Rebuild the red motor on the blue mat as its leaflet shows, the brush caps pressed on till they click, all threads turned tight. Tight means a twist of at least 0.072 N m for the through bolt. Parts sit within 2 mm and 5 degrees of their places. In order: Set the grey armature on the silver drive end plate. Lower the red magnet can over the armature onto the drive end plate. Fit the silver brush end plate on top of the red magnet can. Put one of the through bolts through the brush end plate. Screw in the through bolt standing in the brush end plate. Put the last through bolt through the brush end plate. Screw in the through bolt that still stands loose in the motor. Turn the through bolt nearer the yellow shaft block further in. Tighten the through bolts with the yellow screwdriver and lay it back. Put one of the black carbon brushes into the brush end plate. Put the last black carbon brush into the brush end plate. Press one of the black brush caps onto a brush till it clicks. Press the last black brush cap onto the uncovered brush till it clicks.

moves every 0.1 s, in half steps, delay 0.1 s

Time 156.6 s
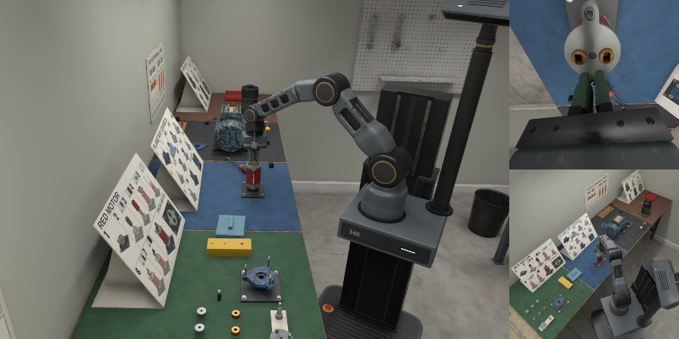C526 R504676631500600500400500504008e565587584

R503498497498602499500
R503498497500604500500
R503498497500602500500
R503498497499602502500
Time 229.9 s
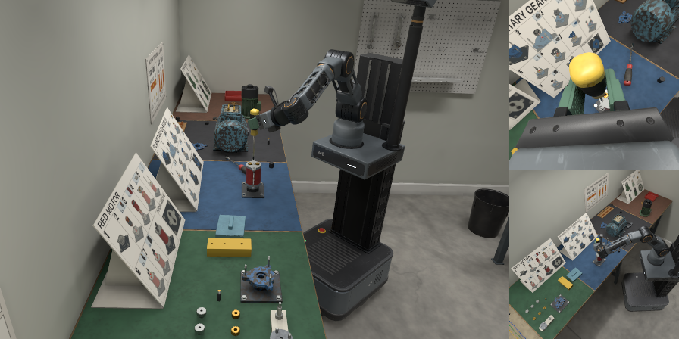C526 R502631620433548557564499577033e584577658

R515502602486508483500
R516504605486510483500
R514504607486512483500
R516502605485514484500
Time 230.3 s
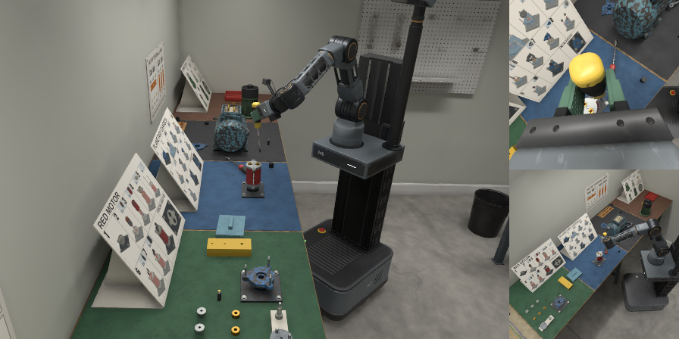C526 R505632643443562554569500573033e590567674

R514502604485514484500
R514502604485516484500
R514502604483516486500
R515502602483516486500
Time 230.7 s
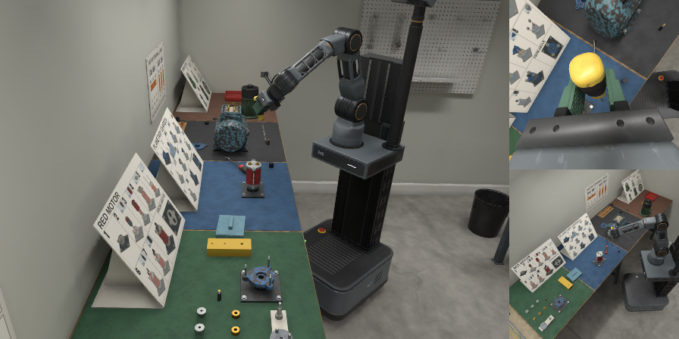C526 R509633670459576550577500563033e596563687

R515502602483518486500
R514502604482520487500
R514502604483520489500
R515502602483520489500
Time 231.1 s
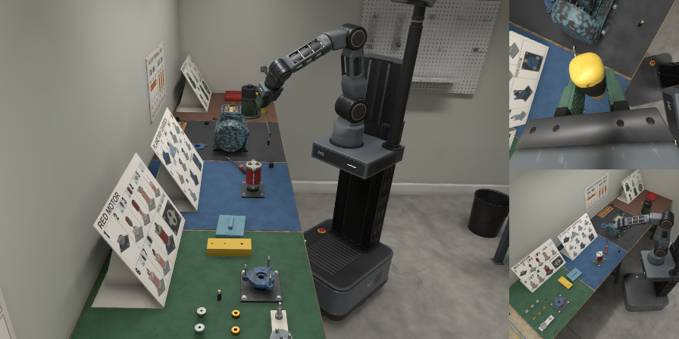C526 R512633690472585544585500553033e602561694

R514500601482522490500
R514504601479522490500
R514508601481522492500
R514514601481520492500
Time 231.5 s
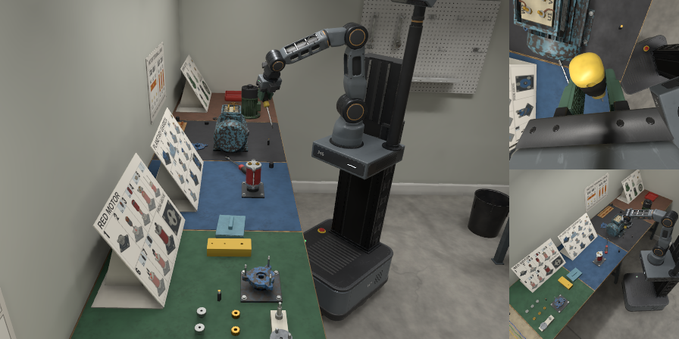C526 R515634713486593534592500538033e603561697

R512518600481520492500
R511526598480520493500
R511532596481518494500
R510540593481516494500
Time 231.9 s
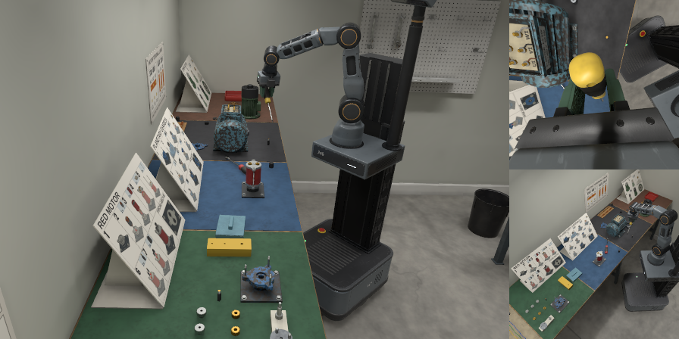C526 R518639735495598520597500524033e596562702

R510546590478514495500
R510552587479514497500
R510558584479512497500
R508564580480510496500
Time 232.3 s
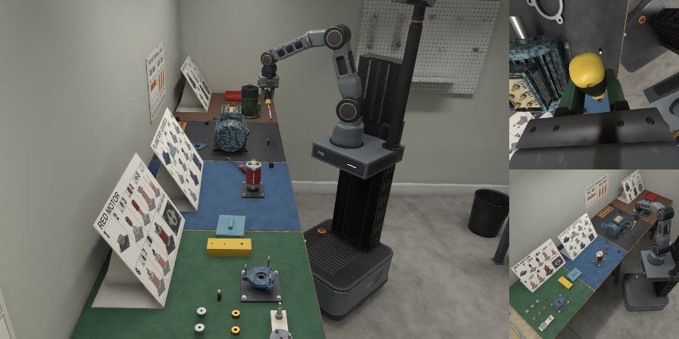C526 R521650755499600503599501513033e586567714

R506568576480508496500
R507570572480506499500
R509572570479506500500
R507574569477504499500
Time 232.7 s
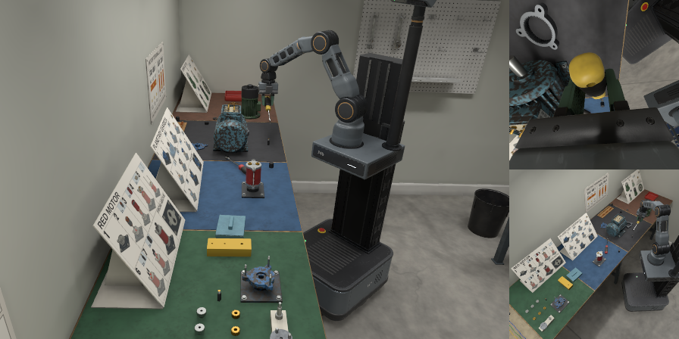C526 R523668774501599484600500506033e577577730

R506574570479504497500
R507574569480504499500
R507574566480504499500
R506570558482502500500
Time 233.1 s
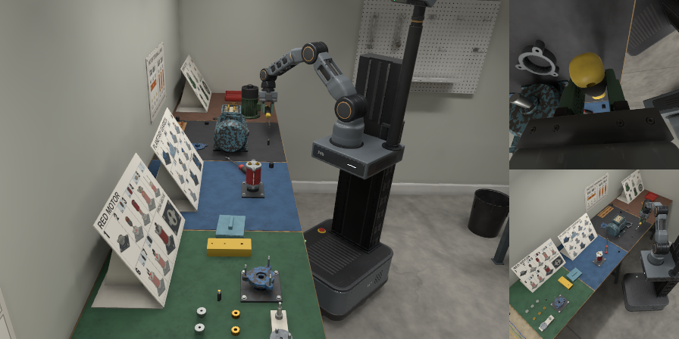C526 R524685790501595467600500503033e571596748

R504564545486500501500
R502556525493500499500
R501550511
R500540503
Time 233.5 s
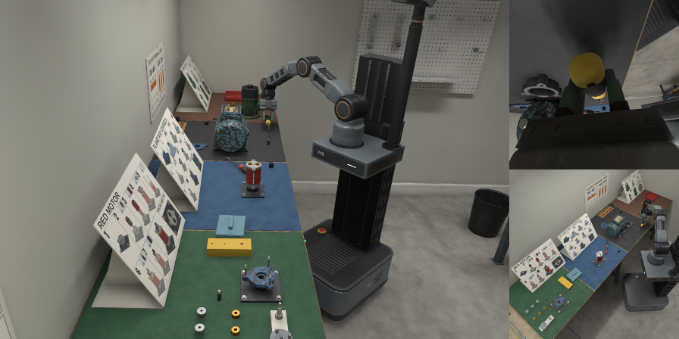C526 R525698796501592461600500503033e568611755

R500530500
R500516500
hold
hold
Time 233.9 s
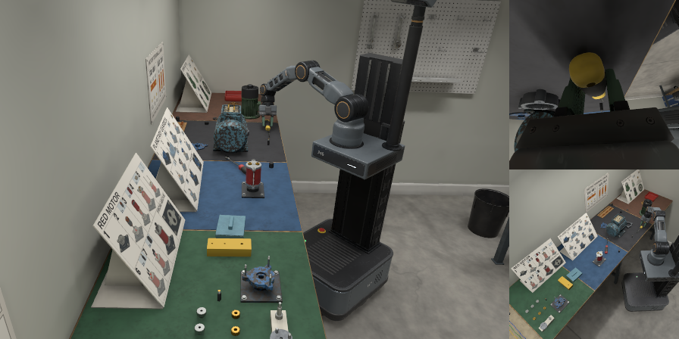C526 R525702796501592461600500503033e568613756

hold
R498502499
R498506499
R498508499
R500506500
